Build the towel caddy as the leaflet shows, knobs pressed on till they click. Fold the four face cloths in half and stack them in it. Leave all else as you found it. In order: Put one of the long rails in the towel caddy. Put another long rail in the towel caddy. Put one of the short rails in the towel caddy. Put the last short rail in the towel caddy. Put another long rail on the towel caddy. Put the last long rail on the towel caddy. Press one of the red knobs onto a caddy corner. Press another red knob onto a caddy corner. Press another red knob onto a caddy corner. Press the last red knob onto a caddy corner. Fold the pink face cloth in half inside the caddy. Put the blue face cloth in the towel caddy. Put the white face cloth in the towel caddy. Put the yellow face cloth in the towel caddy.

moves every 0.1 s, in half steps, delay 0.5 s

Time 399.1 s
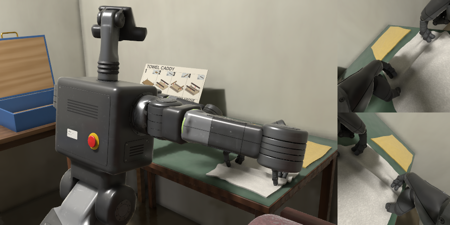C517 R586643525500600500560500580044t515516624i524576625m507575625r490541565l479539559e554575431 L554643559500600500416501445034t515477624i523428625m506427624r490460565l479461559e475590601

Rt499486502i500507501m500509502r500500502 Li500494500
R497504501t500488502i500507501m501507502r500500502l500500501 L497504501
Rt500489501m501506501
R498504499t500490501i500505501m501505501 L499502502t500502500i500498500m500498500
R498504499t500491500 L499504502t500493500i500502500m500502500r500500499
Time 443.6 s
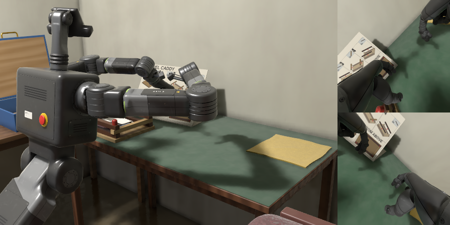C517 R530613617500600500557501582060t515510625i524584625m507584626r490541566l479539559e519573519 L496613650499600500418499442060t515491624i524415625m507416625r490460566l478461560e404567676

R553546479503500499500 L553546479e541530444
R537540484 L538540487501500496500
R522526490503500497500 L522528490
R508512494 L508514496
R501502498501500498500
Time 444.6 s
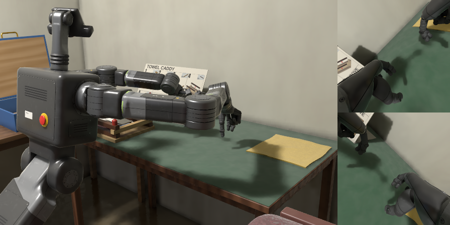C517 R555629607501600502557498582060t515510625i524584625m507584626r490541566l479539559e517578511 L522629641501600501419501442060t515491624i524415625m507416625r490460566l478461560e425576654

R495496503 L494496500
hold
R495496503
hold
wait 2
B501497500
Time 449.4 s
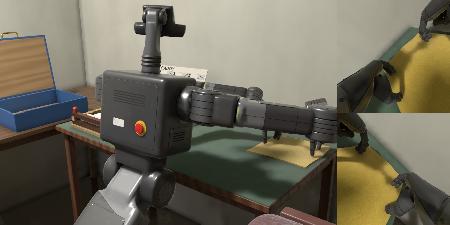C517 R638641579501600501557499582060t515510625i524584625m507584626r490541566l479539559e601581484 L604641612501600501419501442060t515491624i524415625m507416625r490460566l478461560e508585624

R498504499 L498504499
R498504499 L498504499
R496504499 L496504499
R496504499 L496506499
L498506499
R498504499m499501499
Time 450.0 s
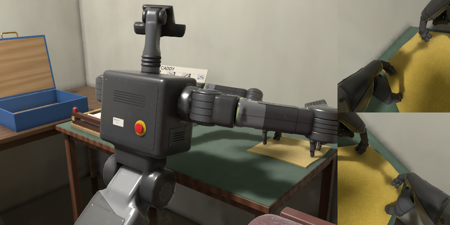C517 R638642579501600501557499582060t515510625i524584625m507584626r490541566l479539559e601581484 L604642612501600501419501442060t515491624i524415625m507416625r490460566l478461560e508586624

Rt501498499
Li500501500m499499501
R498504499
Rt501499500 Lt501500501
R498504499 L496506501
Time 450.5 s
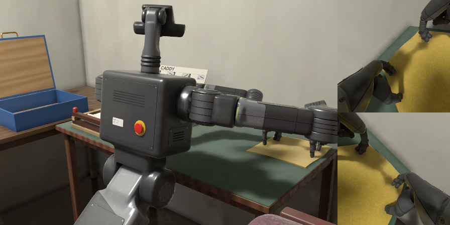C517 R638643579501600501557499582059t515510625i524584625m507584626r490541566l479539559e601581485 L604643612501600501419501442060t515491624i524415625m507416625r490460566l478461560e508586623

Rt501499501m500500501
Lt502500500m500499500
Rm500501501
Ri500501500
Rt501500500i500500501m500500501 Lt501499500i500502500m500501500
Rt500505500i500498500m500498500r500500499 Lt501495500i500503500m500503500l501500499
Rt501510500i500495500m500496500r500500497l500500498 Lt501489499i499506500m500505499r500500497l501500497
R496504499t501513499i500494499m500494499l501500497 Lt501485499i499508500m500508499
Rt501516499i499493500m500493499r500500497 L497504501t502483499i499508500m500508499r500500497
Rt501518497i499491499m500491498r500500497l501501497 Lt502484498i500508499m500508499r500500497l500500498
Rt501513498m500493499 Lt501490499l501500498
R498504499t500507499r500500497l500500498 Lt500495499i500505499m500504500r500500497l501499498
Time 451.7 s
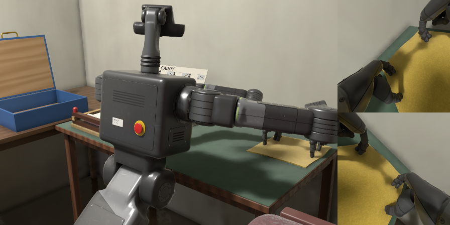C517 R638643579501600501557499582059t515509624i524584626m506584626r490541566l479539559e601582485 L604643612501600501418501442059t514490624i524416625m506416625r490460566l478461560e508586623

Rt500501501l500500498 L496504501t500499500i500504500l500500498
Rt500498501i500498500m500500501r500501500l501500500 Lt500501500i500502500m500500501r499500500l501500500
R499504497t500493501i500501500m500502501r500500503l500500503 L495506503t500505501i500498501m500498501r500500503l500501502
Rt500491501i501503501m500503501r500499504 Lt500507501i500497501m500496501r500500504
R497506497t499490501m500504501 Lt500508501i500496500r500501503
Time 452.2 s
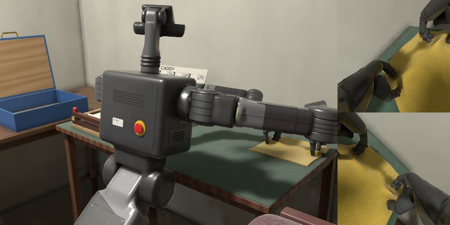C517 R638643579501600501557499582035t515525623i523575625m506575624r490540561l479540555e601582485 L604643612501600501418501442035t515476623i524425625m506426624r490460561l479460556e508586623

Rt499490501i500503501m500504501r500500502l500500502 Lt500509501i500496500m500495501r500500502l500500502
Rt499490501i500504500m500504501r500500502 Lt500510501i500496500r500500502
Rt499490501l500500502 Lt500510501m500496501l500500502
Rt500492501i501502500m500502501r500500502 Lt499508501i500499500m500498501r500500502l500500502
Rm500501501 Lt499508501m500499501
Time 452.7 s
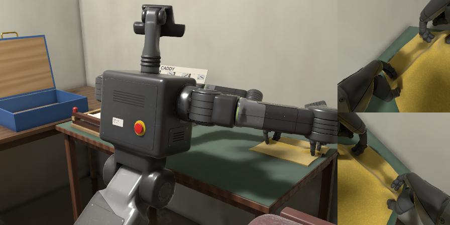C517 R638643579501600501557498582036t516524623i524575625m506574624r490540563l478540557e601582485 L604643612501600501418502442035t515476623i524426625m506426625r490460563l479461556e508586623

Rt500500501i500499500m500499500 Lt500500501i500501500m500501500
Rt500506500i500497500m500497500r500501498l501500498 Lt500494500i500503500m500503500r500499498l500500498
R497504497t501512498i499494499m500495498r500500497 Lt501489499i499505500m500505499r500500497l501500497
Rt501519496i499491499m499491498l501500497 L496506501t501482496i499509499m500509498
Rt502522494i499490498m499490497r500500497 L497506501t502478494i499510498m500510497r500500497l501499497
R500504500t501516496i499491499m500492499r500500497l500500498 Li499510498m500509498r500500497
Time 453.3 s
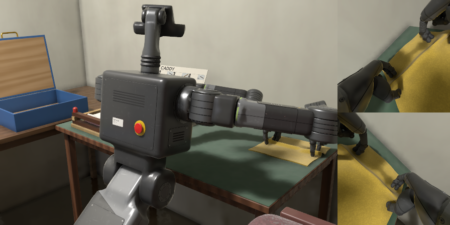C517 R638643579501600501557498582042t515519624i524576625m506576625r490540566l478540559e601582485 L604643612501600501418502442042t515481624i524423625m506424625r490460566l479461559e508586623

Rt500506499r500500497l500500498 Lt500494499i500506499m500505499l500500498
Rt499497502i500496500m500498501r500500497l500501498 L494504500t499504502i500503500m500501501r500500497l500500498
R496504494t499494503l501501498 Lt499507504i500501501l500500498
Rt499493503i500499500m500500501r500501497l500501498 Lt499507503r500499497l500499498
R497506497t500494503r500501498 L494506500t499506502m500499501r499499499
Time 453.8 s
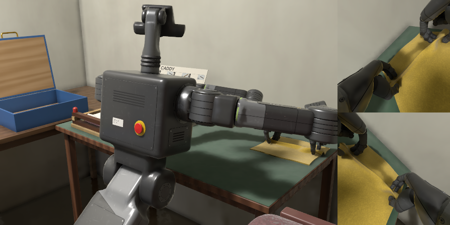C517 R638643579501600501557499582015t516538620i523569624m506567623r490540562l479540556e601582485 L605643612501600501418501442015t516462620i523431624m506433623r490460562l479460556e508586623

Rt500494502i500499501r499502500 Lm500500501r499498500l500499500
Rm500500501l500500501 Lt499505501i500501500r500499501l500500501
Rt500493501i500500501m500501501r500500503 L496508501t499506502m500499501r500500502
Rt499491501i500502500m500503501r500499504l501499504 Lt499509502i500499500m500497501l500500502
Rt499490502i500503500m500504501r500500504l500500504 Lt499510502i500498501m500496501r500501507l500501506
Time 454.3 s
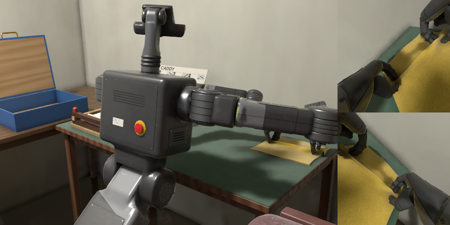C517 R638643580501600502557498582014t516537622i523566624m506565624r490540558l479541553e601582485 L605643612502600501418502442015t516464622i523433625m506434624r490459558l479460553e508586624

Rt499491502i500503500m500504501r500500504 Lt499511502r500501506
Rt500491502i500504501m500505501r500500502l500500502 Lt500512502i500497501m500495502
Rt500490501r500500502 L496506501t500512501m500496501
Rt500489501m500505501r500500502 Lt500512501m500496501
Rt500491501i501501500m500502501l500499501 Lt500509501i501499500m500498501
R499506497t500495501r500499501l500499502 Lt500505501
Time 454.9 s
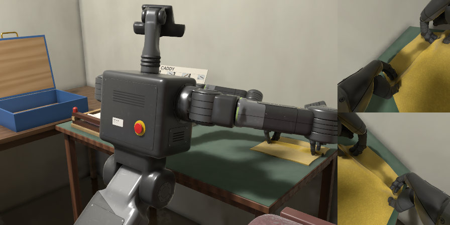C517 R638643580501600502557498582020t515531623i523567625m506566624r490541562l479540556e601582485 L605643612502600501418502442018t515467623i523433625m506434624r490459561l478460555e508587623

Rt500504500i500498500m500498500r500499499l501499501 Lt500496500i500503500m500502500r500500499
Rt501510498i499495499m500496499r500500497l501500498 Lt501489498i499505499m500505498r500500497l501500498
R497506497t501516496i499493498m500493498 L496506501t501483496i499508498m500508497
Rt502521494i499489497m500491497r500500497 Lt502477493i498512496m499510496r500500497l501499497
Rt502519494i499489497m500491497r500500497l501500498 Lt502480493i498512496m499509497r500500497
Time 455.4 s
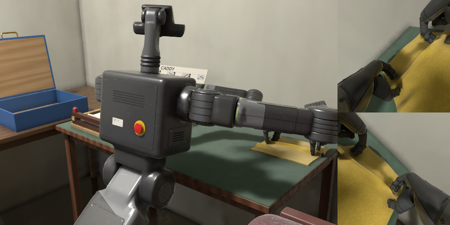C517 R638643580501600501557498582027t515526624i524568625m506569625r490541566l478539559e601582485 L605643612502600501418502442028t515475624i524432625m506432625r490460566l478461559e508586623

Rt501513495i499490497m499492497l501500498 Li499511497m499507498l500500498
Rt501509497i498491498m499493498r500500497l501500498 Lt501492497i499508498r500500497l500500498
Rt500506498i499493499m500494499r500500497l500500498 L493504502t500494498i499507499m500505499l500500498
Rt500504499i499494499m500495499l500500498 L494506500t500496499i499506499m500504499r500499497l500499498
R499506496t500501500i499495499m500497499r500501497l500500498 Lt500500501i500504500m500503500l500499498
Rt499500501m500497500l500501498 Lt500501501m500502500r500499498l500499498
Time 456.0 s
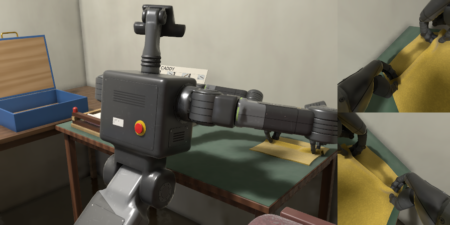C517 R638643580501600501557498582005t517542620i524562624m506562623r490540562l479539557e601582485 L605643612502600501418502442003t517457620i523439623m506439622r490460562l479460556e508587623

R497508495t499500501i499496500m500498500 L493508502r500499498l500499498
Rt500502499i500495499m500497499r499501499 Lt499498500i500505499m500503500
R497508495497500501500t500509497i499492498m500494498r499502499l500501499 Lt500495499i499506499m500505499r499499499
Rt501512495i499490497m500492497 L494508500t500491497i499508498m500506498r499498500
R497506495t501518493i498487496m499489496 Lt501485494i498512496m500510496
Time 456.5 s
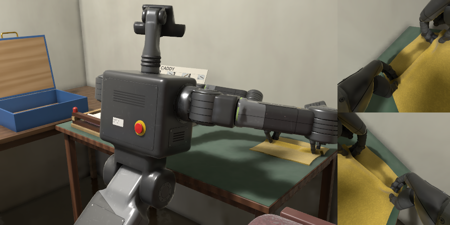C517 R638643580501600502557498582005t517541621i524562625m506561624r490540558l479540553e601582485 L605643612502600501418502442003t517458621i523440624m506440623r490459558l478459553e508587623

Rt501519491i498486495m499489495 L494506500t501482492i498513495m499511495r500499500
Rt502520491m499488495 Lt501481491i498514495m499512495
Ri497486495 Lt501480491m499512495
Rt502520491
Ri497485495m500488495 Li497514495m499512495r500500499
Rt502521490 Lt502479490m499513494
Rm500487494
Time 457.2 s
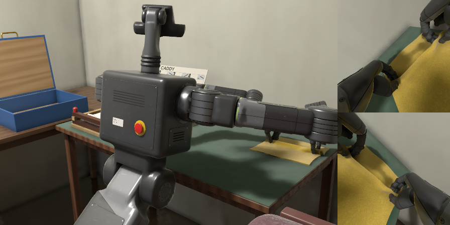C517 R638643580501600502557498582003t517542622i524560625m506560624r490543556l478541551e601582485 L605643612502600501419502442001t517458622i524441625m506442624r490457556l478458551e508587624

Ri498484494 L494508500i498515494
hold
Rt502522490 Lt502478490i497515494
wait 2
R496500494 L494498500m500513494
R495490496 L494488500
R497476497 L496474501
R499462497 L496462501i498516494
R498454499 L496456501
R496458501 L496460501t502477489m498512494
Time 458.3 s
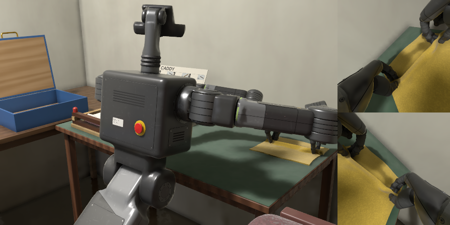C517 R638643580501600502557498582003t517542622i524560626m507559624r490543556l478541551e601582485 L605643612502600501418502442001t516458622i523442625m506443624r490457556l478458551e508587623

R496472501 L498474499
Lm498513494
L498498499499500502500
hold
Lt502476489
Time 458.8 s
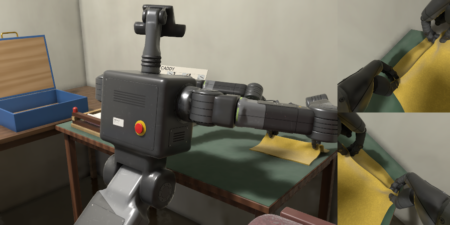C517 R638636579501600501557499582002t517542622i524559625m507559625r490543556l478541551e601580484 L604636612501600501419501442000t517458622i525443626m507444624r490457556l478458551e508583625

R497486501 L496488501
R498466506501498498500 L496474501
R498452506 L498462499i496516494
R497454503 L496458499m499513493
R494458500 L494456498500498500500
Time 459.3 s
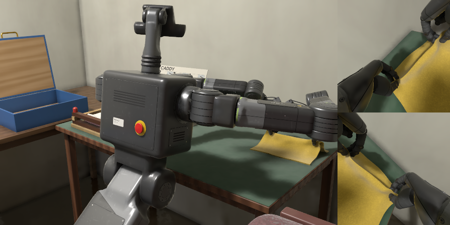C517 R638634579501600501557499582002t517542622i524559625m507559625r490543556l478541551e601579484 L604634612500600500419500442000t517459623i525443625m506445625r490457556l478458551e508582624

R492458498 L492458498t502475488e503474499
R490458497 L490458497e502472501
R489458496 L490458499
R486460498499500502500 L488458498
R485458495 L484460497
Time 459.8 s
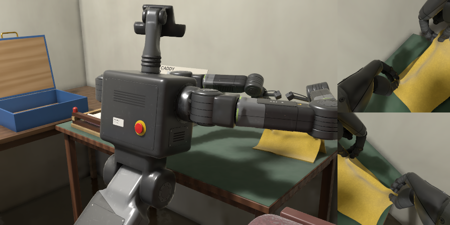C517 R638625580501600501556498583002t517542622i524559625m507559625r490543556l478541551e601578484 L604626612500600501419501442000t517459623i526444626m506445625r490457556l478458551e508579625

R483460494 L482462496499500502500
R483462494 L481462494e494474504
R481462494 L481460494e492464506
R481462494 L479462493e492462506
R479460493 L478462495e492470506
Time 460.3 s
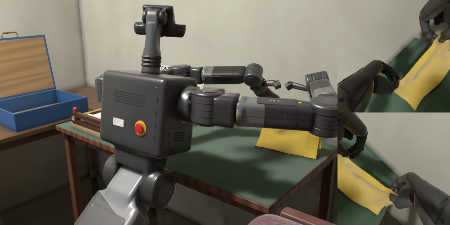C517 R636615579501600501556499583002t517542622i524559625m507559625r490543556l478541551e601575483 L602616612500600501419501441000t516459623i526444626m506445625r490457556l478458551e508573626

R478462495 L478462495e492478506
R479462493 L481462494e492480504
R481464494497500501500 L481462494499502502500e491474503
R481462494 L479462493e491466501
R478462495 L478462495e489460501
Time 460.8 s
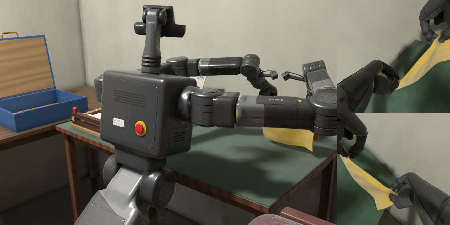C517 R632606578501600501556499583002t517542622i524559625m507559625r490543556l478541551e600573482 L598607610500600500419500441000t516459623i526444626m506445625r490457556l478458551e506565629

R478462495 L478462495
R479462493 L479462493
R483466494 L483466494
R487474496 L486474498
R490484499 L490484499
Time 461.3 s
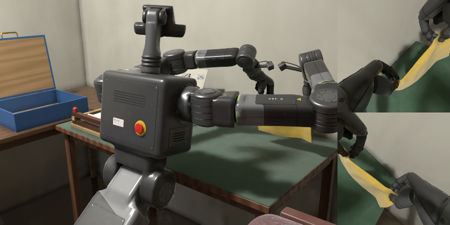C517 R627597576500600500556500583002t517542622i524559625m507559625r490543556l478541551e600571482 L593598609499600500419499442000t516459623i526444626m506445625r490457556l478458551e503558630

L494492498
hold
hold
hold
hold
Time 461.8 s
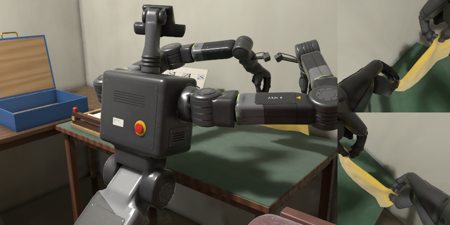C517 R623589575500600500556500583002t517542622i524559625m507559625r490543556l478541551e600569482 L590590607499600500419499442000t516459623i526444626m506445625r490457556l478458551e500552631

hold
hold
hold
hold
hold
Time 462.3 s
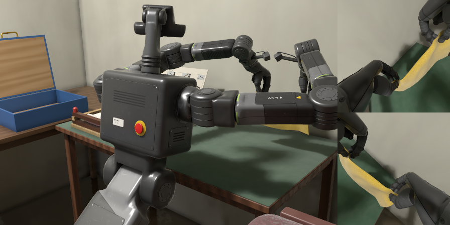C517 R623589575500600500556500583002t517542622i524559625m507559625r490543556l478541551e600569482 L590590607499600500419499442000t516459623i526444626m506445625r490457556l478458551e500552631

hold
hold
hold
hold
hold
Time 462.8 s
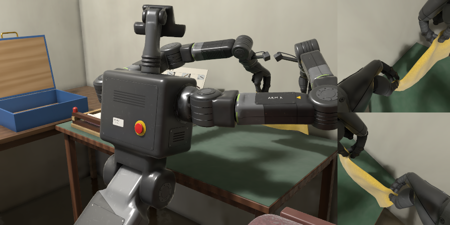C517 R623589575500600500556500583002t517542622i524559625m507559625r490543556l478541551e600569482 L590590607499600500419499442000t516459623i526444626m506445625r490457556l478458551e500552631

hold
hold
hold
hold
hold
B499503500
